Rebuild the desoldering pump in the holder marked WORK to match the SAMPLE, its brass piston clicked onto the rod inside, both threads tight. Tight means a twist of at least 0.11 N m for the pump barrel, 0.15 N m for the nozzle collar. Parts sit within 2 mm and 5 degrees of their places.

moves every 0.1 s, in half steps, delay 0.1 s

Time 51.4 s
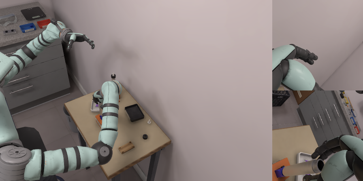C544 R466729458510599511420501560032t512517604i520562605m505562605e474708373 L448646465525504403403503475080t513510603i518411604m503411605e362695519

R501496498483452509500
R498496499495420502500
R497496501500442500500
R498496499500480500500
hold
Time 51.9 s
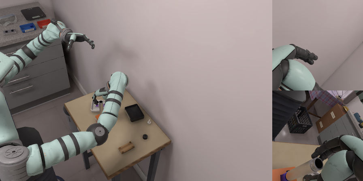C544 R466729458500600500402500522032t512517604i520562605m505562605e469698388 L448647465525504403403503475080t513510603i518411604m503411605e362695519

hold
hold
hold
R497498496t500505500i500494500m500495500
R498498495t500511500i500489500m500490500
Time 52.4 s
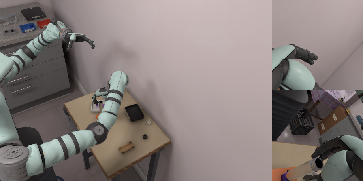C544 R466729458500600500402500520032t512517604i520562605m505562605e468698388 L448646465525504403403503475080t513510603i518411604m503411605e362695519

R499498493t501503500i499499500m500499500
R498498495500502500500t501507498i499497499m500497499
R500498496500504500500t500498500i500499500m500497500
R500496496500504500500i500501500
R499496497502506501500i500501500m500496501
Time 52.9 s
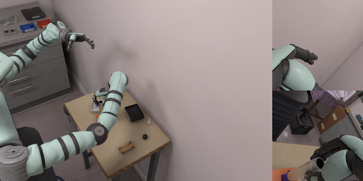C544 R466729458500600499402500522018t513525604i520555605m505555605e469698388 L447646465525504403403503475080t513510603i518411604m503411605e362695519

R497498496503516499500t500501500i500498500m499500500
R497498496501552498500t501508498i500495499m500498499
R498498495500588500500t501513497i499492499m500496498e528540433
R498496495500604500500t501513497i499493498m500495498
R500496496502606501500t502512497i499493498m500495498
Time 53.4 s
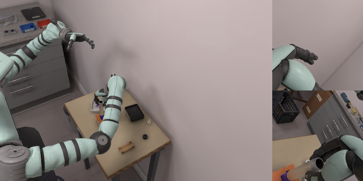C544 R466729457501600499425501566015t512525604i520554605m505552605e475705373 L448647465525504403403503475080t513510603i518411604m503411605e362695519

R497498496502606501500i499492498m500494498e518510443
R497498496502606501500t504511497
R497496498503606499500
R497496498501606498500e503474506
R497498498500608500500
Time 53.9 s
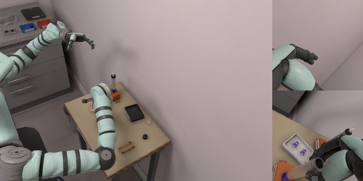C544 R466729457500600499506501600014t512526604i521553605m506551605e478703364 L448646465525504403403503475080t513510603i518411604m503411605e362695519

R497498501500608500500
R497496501501606498500
R498496499499606497500
R498496499499608497500
R498496499499606497500
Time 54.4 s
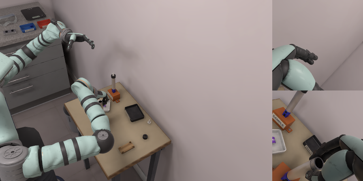C544 R466729457499600500589501547014t512526604i521553606m506551605e475690377 L448646465525504403403503475080t513510603i518411604m503411605e362695519

R498496499499594497500e447412576
R497498498497584498500t504512496m499496498e422374571
R499496497498568499500e409372564
R503490499501538498500
Ri498491497m500497499e480484512
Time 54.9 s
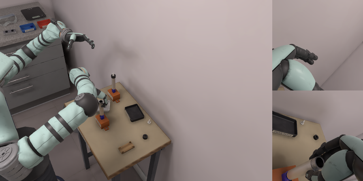C544 R465730457499600499594500465013t512526604i521554606m505551604e458661397 L447646465525504403403503475080t513510603i518411604m503411605e362695519

Rt503507498i498492497m500499499
Rm500499500
R500494496501498498500t502505499i499496499
R499494497501490498500t500502500i500499500m500499500
R499494497500470500500t500501500i500501501m500501500e510492485
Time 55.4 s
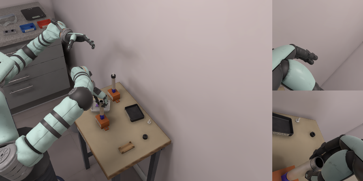C544 R466729458500600500592500462015t513525604i521554606m505551604e456659397 L448646465525504403403503475080t513510603i518411604m503411605e362695519

R499496497500432500500t500499500i500502500m500502500
R500498496499402502500i500502500m500503500
R500498496501394503500t500498500i500502500m500503500e578548417
R500498496502394501500i500503500m500503500
R500498496502392501500i500502500
